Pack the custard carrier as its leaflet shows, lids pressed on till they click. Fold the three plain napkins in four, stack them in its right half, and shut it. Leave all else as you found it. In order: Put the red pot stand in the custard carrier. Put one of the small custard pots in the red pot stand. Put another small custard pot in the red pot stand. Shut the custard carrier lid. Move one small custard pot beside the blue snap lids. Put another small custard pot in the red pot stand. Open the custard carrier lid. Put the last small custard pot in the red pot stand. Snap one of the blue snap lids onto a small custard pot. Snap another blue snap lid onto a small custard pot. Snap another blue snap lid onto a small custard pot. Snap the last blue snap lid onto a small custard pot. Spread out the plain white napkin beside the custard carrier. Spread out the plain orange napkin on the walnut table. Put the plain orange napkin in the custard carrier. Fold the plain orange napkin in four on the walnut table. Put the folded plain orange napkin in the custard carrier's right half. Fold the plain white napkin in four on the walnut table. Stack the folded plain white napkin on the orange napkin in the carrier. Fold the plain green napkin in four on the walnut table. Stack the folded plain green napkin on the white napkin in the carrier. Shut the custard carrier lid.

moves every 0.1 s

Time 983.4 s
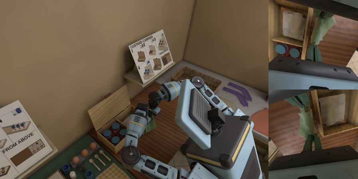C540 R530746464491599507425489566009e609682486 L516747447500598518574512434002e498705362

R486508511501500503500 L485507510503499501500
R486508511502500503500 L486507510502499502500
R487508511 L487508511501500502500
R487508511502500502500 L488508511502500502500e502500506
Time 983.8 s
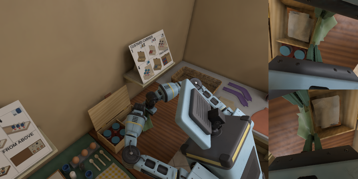C540 R524750469488599509426485565009e606685485 L509751451498598520574515435002e499707364

R487508512 L488508511502500502500
R488508511502500502500 L487507511502500502500
R488509511502500502500 L487509511502500502500
R487508511502500502500 L487508511502500503500
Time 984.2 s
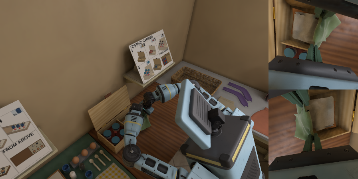C540 R519754474485598512426481565009e603689484 L504754456495597523574519435002e500708366

R487508512502500502500 L488508512502500502500
R488508511502500502500 L488508512502500502500
R488508511502500503500 L487508511502500502500
R487508511 L487508511502500502500
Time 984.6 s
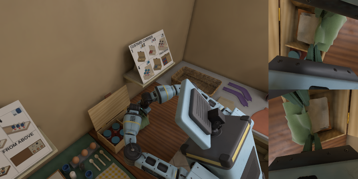C540 R513757479481597514427477564009e600693482 L498758461492596526573523436002e501711369

R487508511502500502500 L487508511502500502500
R488509511502500502500 L488508510502500502500
R489509511502500502500 L489508510502500502500
R489508510502500502500 L489509510501500502500
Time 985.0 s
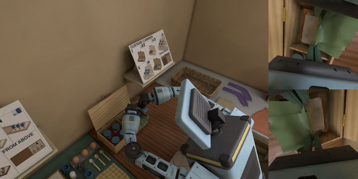C540 R508761484479596517428473563009e597697480 L493762466490595528572527436002e502713373

R490509509501500502500 L490509509501500502500
R490509509501500502500 L490509509502500502500
R490509509502500501500 L490508509502500502500
R490508509502500501500 L490508509
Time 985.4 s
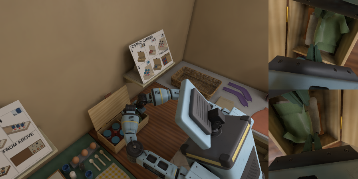C540 R503765488477595519428470563009e593702478 L488766470487594530572530437002e504716376

R490508509 L490508508501500501500e505501509
R491508508 L491508508
R491507507 L492507508
R492506507 L493506506
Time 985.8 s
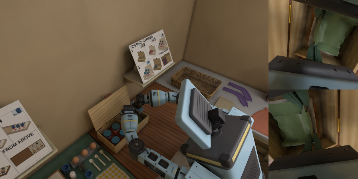C540 R499768491476595519428470563009e589707473 L485769473487594531571531437002e507717380

R494505505 L494504505
R496503504501500501500 L496503504
R498502502 L497502502
hold
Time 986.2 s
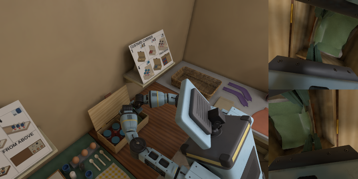C540 R498769493476595519429469563009e588710470 L483770475487594531571531437002e509718383

hold
hold
R499500501500500500497 L500500500500500501504
L500500501500500501507
L499500501
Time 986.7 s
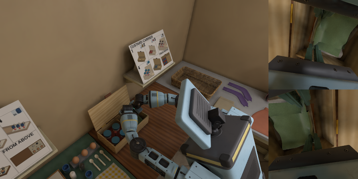C540 R498770493476595519429469563009e587710470 L483770475486594531571531437009e509718383

R499500501500500501505 L499500501500500501505
R498499502501500501500 L499499501501499501500
R498499502501500501504 L498499502501499501503
R497498502501500501500 L497498502501500501500
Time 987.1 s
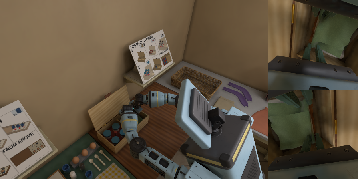C540 R497769493475595520429468562018e587710470 L482770475485594531571533438017e509718383

R497497503501500501500 L497497503502500502500
R496496502502500502500 L497495503502500502500
R496495503502500502500 L497495503502500502503
R497493503502500502500 L497493503502500502500
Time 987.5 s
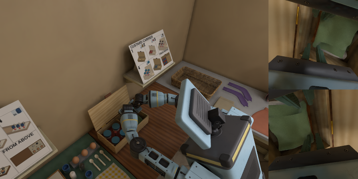C540 R495768495472593523430464562017e587710469 L481768477482592534570537439020e509717383

R497492502502500503503 L497492502502500503500
R497490503502500503500 L497490502502500503500
R498489503502500503500 L497490502502500502500
R499488501502500502500 L499489502502500502500
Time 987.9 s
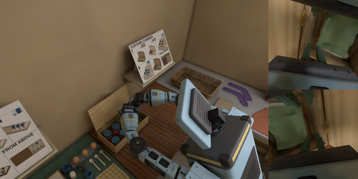C540 R494763496468591525432459560020e588707471 L479764478478590537569541440020e508715382

R500488500502500502500 L500488500502500502503
R501488497 L502486497
R504486495500500500505 L503486494
R505486493 L505486493
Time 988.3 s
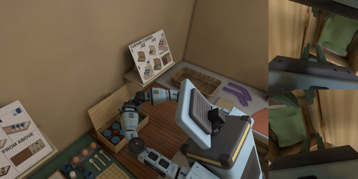C540 R495758495467590527432457560025e590702473 L480758476477589539568543441023e506713379

R506485492499500499504 L507486492499500499506e496488494
R509485490498500498500 L509485491498500498500
R512484488497500497504 L512485489497500497505
R515486486496500496500 L515486486496500496500
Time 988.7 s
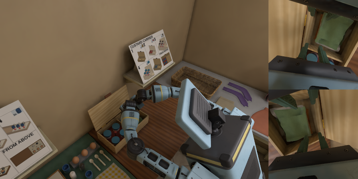C540 R499751490469592525431460561033e593696475 L484752472479591536569540440034e505708376

R517485485496500495505 L517485484496500495504
R518485484496500495500 L519485484496500495500
R518485484495500495503 L518485484495500495503
R518485485495500495500 L519486485495500494500
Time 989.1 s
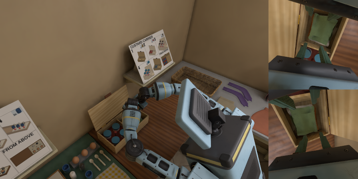C540 R507744483476595519429469563041e597690478 L492745465485594530572531438041e503705372

R519486485496500494500 L519486485495500494500
R519486485496500494500e508487501 L518486485495500495500e500489494
R519487484495500495504e509487502 L519487485496500495504
R518487485495500495500 L519488486496500495500
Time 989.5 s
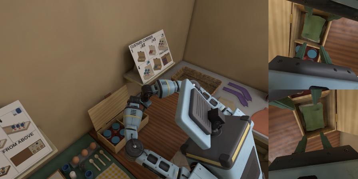C540 R515738477483598513426479564045e601684479 L500739459493597524574521436045e502701370

R516488487496500496500 L517489488496501496500
R512492490497500497500 L512492491497501497500
R508495494498500498500 L508495494498500498500
R504498498 L504497497
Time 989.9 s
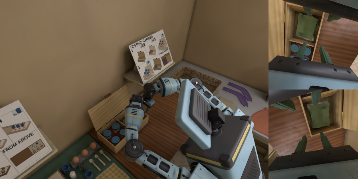C540 R521734472488599508426485565045e604681480 L506735454498598520574515435045e502699369

L501499499499500499500
R500500500500500499500
hold
hold
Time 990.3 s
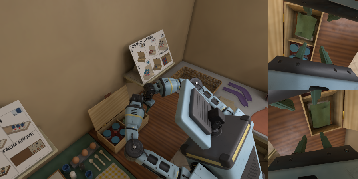C540 R521734472489599508425486565045e604681480 L507735454498598519574514435045e502699369

R501500501 L499499500501499500500
R503500502 L499498500501498499503
R505500503499499500500 L499496499501496499500
R507500503499498500500 L498495498501495498500
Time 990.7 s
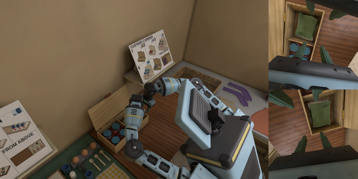C540 R522734473489599508425486565045e605681481 L506734454499598520576514436048e502699368

R510500504500498499500 L497492497501493497500
R513500506500497499500 L497491497501492497504
R514500507499497499500 L497489497502491497500
R515500508499497499500 L496489497502490496500
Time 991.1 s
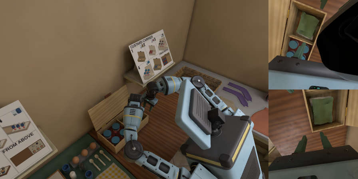C540 R527734475489599507423488562045e610680485 L505731453500598522583512445052e501698366

R515500507499497499500 L495488497502490496500
R514500507499497499500 L494488497502490496504
R514501507499496499500 L494488499504489496500
R514501506500496499500 L493487501505488497503e499493494
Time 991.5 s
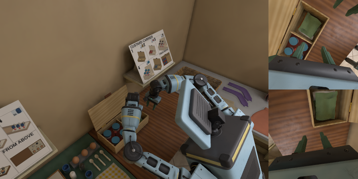C540 R534734479491599504419490558045e615680490 L502725452503596527592508462056e501696364

R514501506500496499500 L491486503505487497500
R514502506500496499500 L489486505506487497500
R513502506500496499500 L488486506508486498500
R512503506500496499503 L488486506508486498505
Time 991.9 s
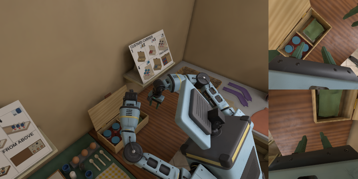C540 R540735481492600504416491553045e621681494 L498719454500593536598507483059e500694361

R513502506500496499500 L488485506508486497500
R513502506499496499500 L487485507508486497500
R513502506499496499500 L487485507508485498500
R513503505500495499500 L487486508508485498505
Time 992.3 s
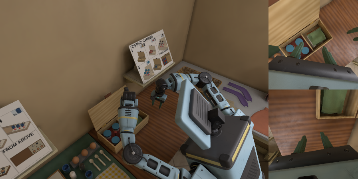C540 R546736484493600503412492547048e626681497 L492712457494588546600503506064e500693360

R512502505500495499500 L486487509508486499500
R511502505500496499500e509498504 L485488509508486500500e502493500
R510503504500496499500 L484489511507486502500
R510502505500496499500 L483490512507486502504
